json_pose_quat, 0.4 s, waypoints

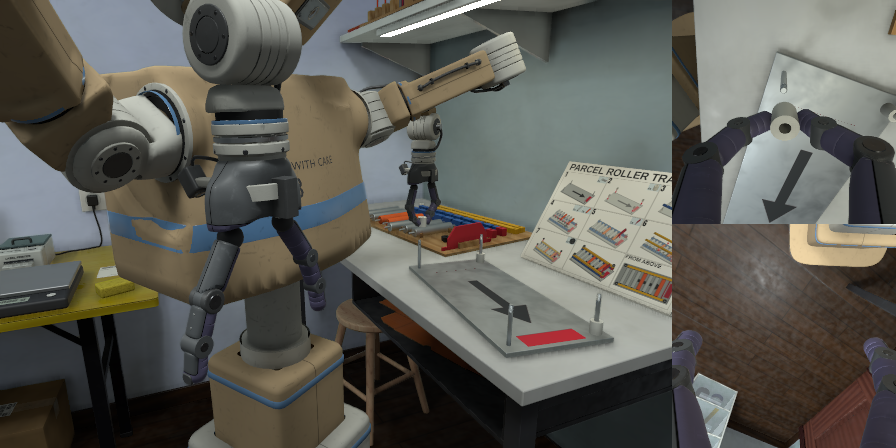R 269 -276 246, 0 0 -100, 0 100 0, 126, tips 0 -74 146, 0 74 147. L 41 516 145, 0 0 -100, 35 94 0, 15, tips 0 17 145, 0 -15 146. Base. Camera 540 -533 428, -58 78 -24, 81 59 -3
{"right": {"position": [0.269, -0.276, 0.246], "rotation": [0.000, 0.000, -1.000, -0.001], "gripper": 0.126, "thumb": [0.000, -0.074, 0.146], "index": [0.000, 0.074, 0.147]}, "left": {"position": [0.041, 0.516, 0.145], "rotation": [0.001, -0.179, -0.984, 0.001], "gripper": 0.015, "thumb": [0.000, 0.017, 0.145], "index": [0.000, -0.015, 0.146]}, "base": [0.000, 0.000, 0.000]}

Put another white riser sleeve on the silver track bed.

{"left": {"position": [0.034, 0.518, 0.088], "rotation": [-0.001, -0.178, -0.984, -0.005], "gripper": 0.001, "thumb": [0.000, 0.010, 0.143], "index": [0.000, -0.005, 0.142]}}
